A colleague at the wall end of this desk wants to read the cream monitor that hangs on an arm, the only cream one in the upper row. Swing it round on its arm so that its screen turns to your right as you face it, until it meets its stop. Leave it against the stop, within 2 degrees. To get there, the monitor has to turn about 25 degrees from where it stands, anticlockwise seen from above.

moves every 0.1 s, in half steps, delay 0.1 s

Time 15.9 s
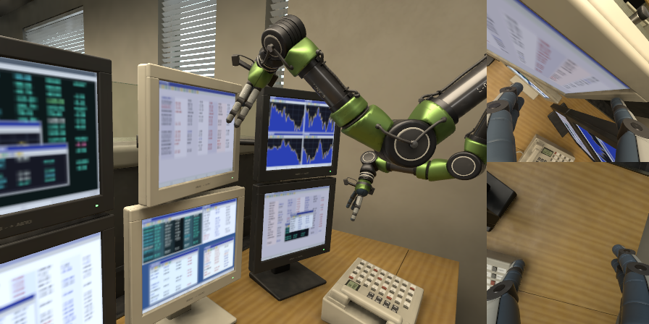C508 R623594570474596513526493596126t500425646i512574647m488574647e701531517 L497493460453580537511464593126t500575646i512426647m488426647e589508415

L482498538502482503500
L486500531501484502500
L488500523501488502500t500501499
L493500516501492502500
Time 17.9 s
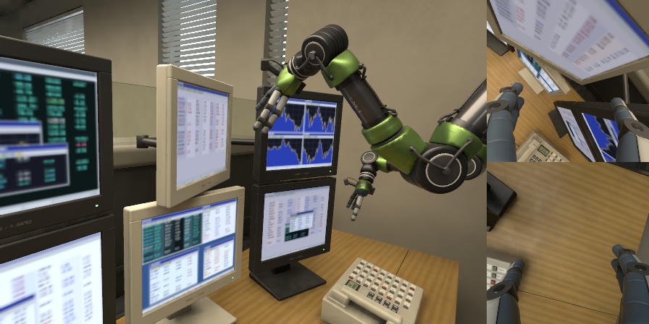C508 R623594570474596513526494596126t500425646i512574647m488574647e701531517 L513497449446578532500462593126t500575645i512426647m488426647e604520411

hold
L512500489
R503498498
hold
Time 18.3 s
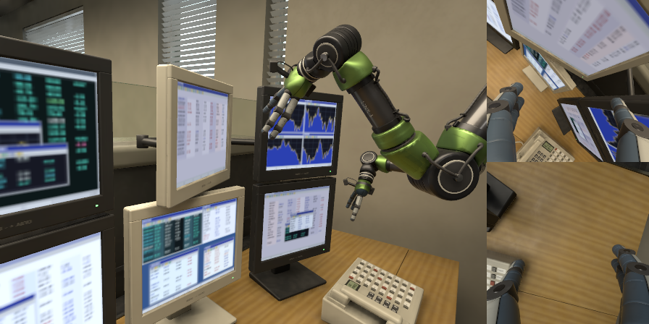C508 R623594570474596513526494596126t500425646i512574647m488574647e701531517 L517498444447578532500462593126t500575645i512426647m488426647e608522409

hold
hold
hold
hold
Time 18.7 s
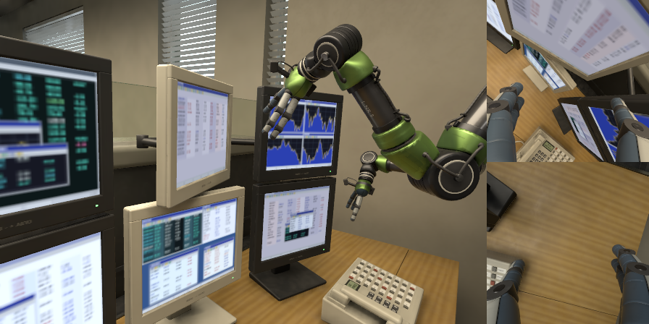C508 R623594570474596513526493596126t500425646i512574647m488574647e701531517 L517498444447578532500462593126t500575645i512426647m488426647e608522409

hold
hold
hold
hold
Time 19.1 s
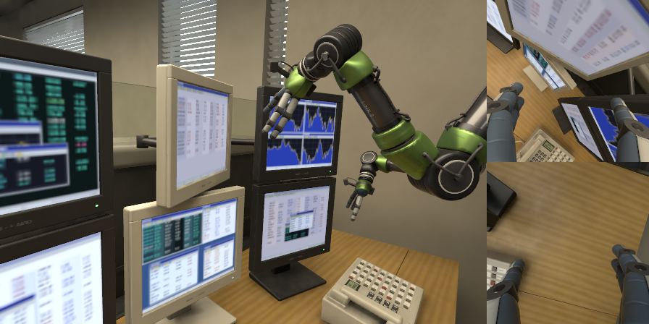C508 R623594570474596513526493596126t500425646i512574647m488574647e701531517 L517498444447578532500462593126t500575645i512426647m488426647e608522409

done
